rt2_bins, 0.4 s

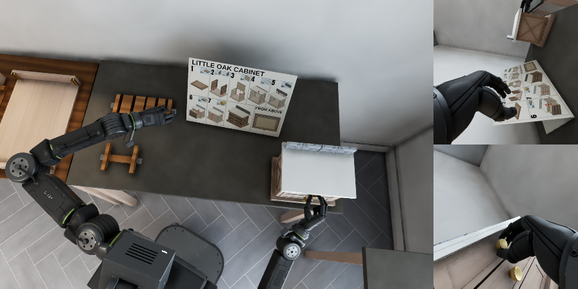R 535 -340 1048, 92 40 0, 36 -81 46, 14, tips 12 26 104, 21 53 106, 5 51 105, -9 36 47, -18 35 43. L 519 269 1121, 71 0 -71, -36 86 -35, 28, tips 13 -19 104, 20 -59 105, 5 -60 106, -8 -34 55, -18 -33 50. Base. Camera 212 -110 2087, 29 16 -94, 50 -87 1

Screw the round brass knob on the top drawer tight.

0 128 128 127 129 128 129 255 129 126 128 128 130 128 128 128 127 128 128 130 129 127 130 128 128 128 128 128 128 167 128 128 128 128 128 128 128 128 128 128 128 128 128 128 128 128 128 128
